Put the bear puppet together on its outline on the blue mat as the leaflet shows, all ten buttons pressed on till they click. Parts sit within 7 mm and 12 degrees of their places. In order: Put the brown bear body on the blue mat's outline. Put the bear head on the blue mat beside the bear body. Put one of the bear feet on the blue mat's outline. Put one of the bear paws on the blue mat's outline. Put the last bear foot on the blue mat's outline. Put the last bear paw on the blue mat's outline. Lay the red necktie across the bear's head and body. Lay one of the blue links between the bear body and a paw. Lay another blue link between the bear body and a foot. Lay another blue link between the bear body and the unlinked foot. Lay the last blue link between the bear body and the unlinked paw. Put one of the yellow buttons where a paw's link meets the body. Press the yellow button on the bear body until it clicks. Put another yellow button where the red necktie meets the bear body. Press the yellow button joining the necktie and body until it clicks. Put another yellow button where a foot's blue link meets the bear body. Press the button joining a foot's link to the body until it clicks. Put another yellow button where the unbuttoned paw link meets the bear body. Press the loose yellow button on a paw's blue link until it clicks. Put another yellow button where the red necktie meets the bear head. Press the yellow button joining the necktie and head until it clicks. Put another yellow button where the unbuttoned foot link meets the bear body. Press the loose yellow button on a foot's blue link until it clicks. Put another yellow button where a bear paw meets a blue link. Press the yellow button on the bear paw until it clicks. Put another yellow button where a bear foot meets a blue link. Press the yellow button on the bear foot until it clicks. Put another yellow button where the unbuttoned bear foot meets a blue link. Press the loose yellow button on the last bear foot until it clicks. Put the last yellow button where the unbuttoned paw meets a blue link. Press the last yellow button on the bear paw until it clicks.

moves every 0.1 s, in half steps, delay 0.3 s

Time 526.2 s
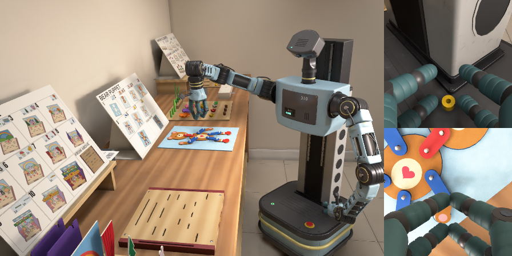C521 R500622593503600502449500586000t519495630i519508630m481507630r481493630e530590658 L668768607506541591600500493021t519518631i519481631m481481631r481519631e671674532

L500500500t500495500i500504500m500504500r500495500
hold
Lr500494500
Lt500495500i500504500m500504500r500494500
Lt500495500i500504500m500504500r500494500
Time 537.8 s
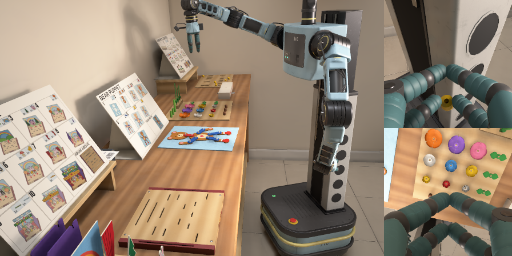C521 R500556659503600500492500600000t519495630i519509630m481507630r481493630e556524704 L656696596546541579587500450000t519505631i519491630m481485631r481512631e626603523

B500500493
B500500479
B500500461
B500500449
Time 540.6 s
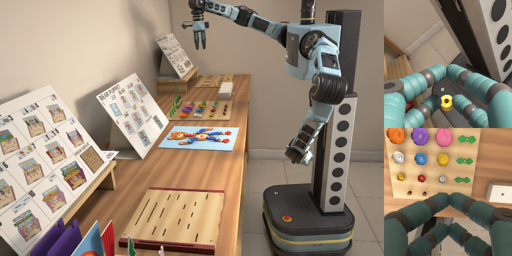C521 R508556685503600500510500599000t519495630i519508630m481507630r481493630e571524719 L613669573539546580564548441000t519505631i519491630m481485631r481512631e610573505

L395406451514522567500
L397408450511526569500
L398412449509530570500
L399414446506532572500
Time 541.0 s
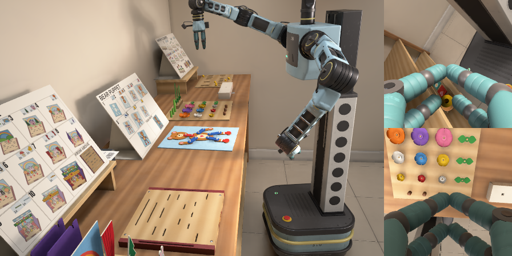C521 R508556684503600500510500599000t519495630i519508630m481507630r481493630e571524719 L596655566530550581540570442000t519505631i519491630m481485631r481512631e615562501

L399418443502536573500
L398422442497538573500
L400428441493542571500
L399434439489542569500
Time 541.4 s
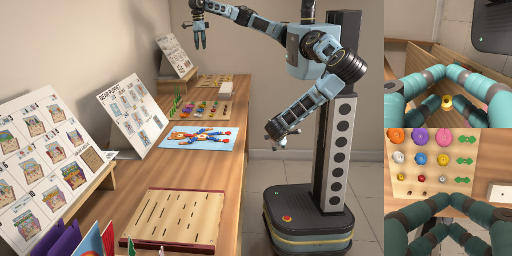C521 R508556684503600500510500599000t519495630i519508630m481507630r481493630e571524719 L580641557522556580501581442000t519505631i519491630m481485631r481512631e619555499

L397442436484546567500
L393448433478548566500
L390456433473550562500
L390462435469550556500
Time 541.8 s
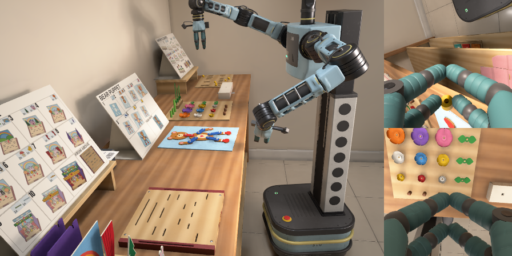C521 R508556684503600500510500599000t519495630i519508630m481507630r481493630e571524719 L563630547515566574457571444000t519505631i519491630m481485631r481512631e620552499

L383472437464552552500
L377480439458554549500e416518521
L371492440452556543500e404518531
L370502446446558537500e393512540
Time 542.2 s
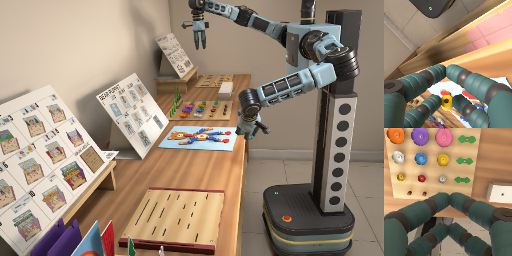C521 R508556684503600500510500599000t519495630i519508630m481507630r481493630e572524719 L545623536508579561423544454000t519505631i519491630m481485631r481512631e614554500

L373516458441558531500e392516550
L382526469441556523500e395512558
L400536481444552517500e406514561
L418538491450544511500
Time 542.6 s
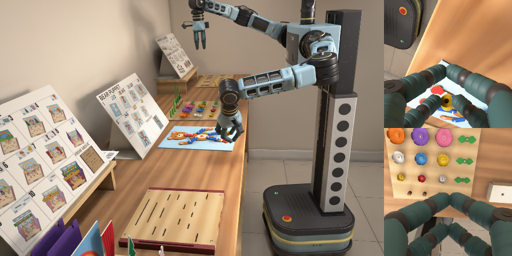C521 R508556684503600500510500599000t519495630i519508630m481507630r481493630e572523719 L525621525503592539404514475000t519505631i519491630m481485631r481512631e600557504

L441534497459534507500
L461526502472524504500
L479516501482516502500
L491508501489508502500
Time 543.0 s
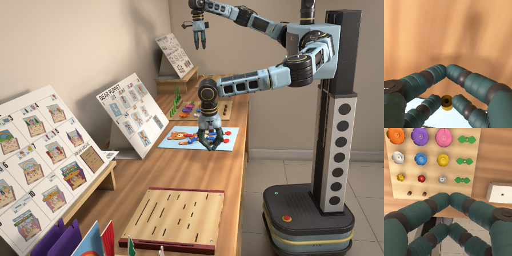C521 R508556684503600500510500599000t519495630i519508630m481507630r481493630e572524719 L508626520501599510400500503000t519505631i519491630m481485631r481512631e584559513

hold
L501500502
hold
hold
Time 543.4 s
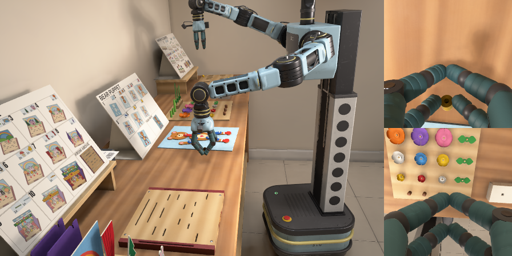C521 R508556685503600500510500599000t519495630i519508630m481507630r481493630e572523719 L503630519500600498401500514000t519505631i519491630m481485631r481512631e578560517

hold
hold
L504498502
L505498504
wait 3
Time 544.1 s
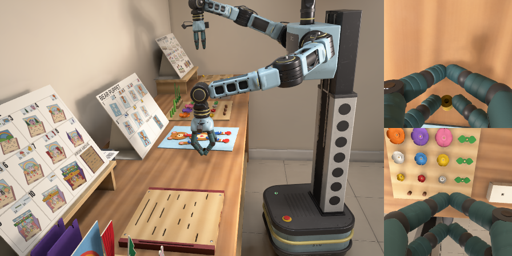C521 R508556684503600500510500599000t519495630i519508630m481507630r481493630e572524719 L502630519499600497401500514000t519505631i519491630m481485631r481512631e578560517

L500516500
L500532500
L500540500
L502538499
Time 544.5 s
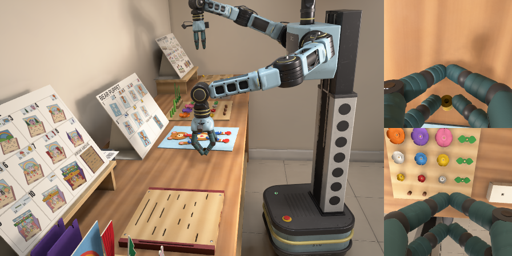C521 R508556684503600500510500599000t519495630i519508630m481507630r481493630e572524719 L503630520499600497401500514000t519505631i519491630m481485631r481512631e579560517

L503526501
Ri500496499 L503518501
L503510501
hold
